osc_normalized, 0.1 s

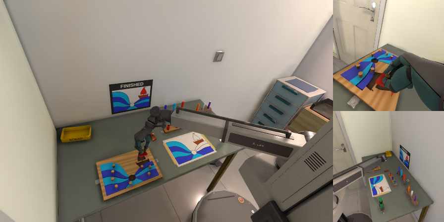R 323 688 73, -43 -4 -90, -41 90 15, 7, tips 16 38 121, 23 62 122, 6 58 123, -8 29 71, -17 30 63. Base. Camera -262 767 851, 75 -23 -62, -18 -97 14

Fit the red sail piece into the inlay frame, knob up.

[-0.004, 0.002, -0.057, 0.000, 0.000, 0.000, 1.00, 0.000, 0.000, 0.000, 0.000, 0.000, 0.000, 0.000, 0.000, 0.000, 0.000, 0.000, 0.000, 0.000, 0.000, 0.000, 0.000, 0.000, 0.000]
